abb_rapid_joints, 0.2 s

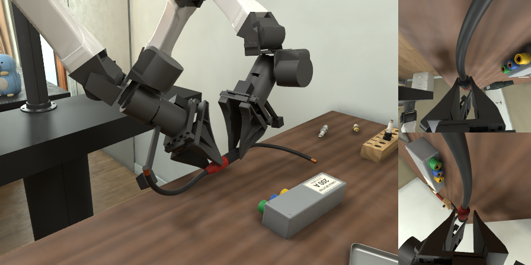R joints 40 33 110 -20 76 -56, 480 58 61, 47 70 -54, -79 5 -62, 34. L joints 10 37 86 45 46 -78, 489 134 61, 1 -71 -70, 100 -3 5, 21. Camera 802 -402 360, -56 73 -39, 78 62 4
T_ROB_R: MoveAbsJ [39.9,33.4,110.1,-19.8,76.2,-56.0], vmax, fine, tool0;
T_ROB_R: g_MoveTo 33.7;
T_ROB_L: MoveAbsJ [10.1,37.3,86.2,45.5,45.6,-78.2], vmax, fine, tool0;
T_ROB_L: g_MoveTo 20.7;

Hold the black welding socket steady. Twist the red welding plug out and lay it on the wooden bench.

T_ROB_R: MoveAbsJ [39.6,33.6,109.2,-19.3,76.0,-56.1], vmax, fine, tool0;
T_ROB_R: g_MoveTo 27.7;
T_ROB_L: g_MoveTo 10.7;
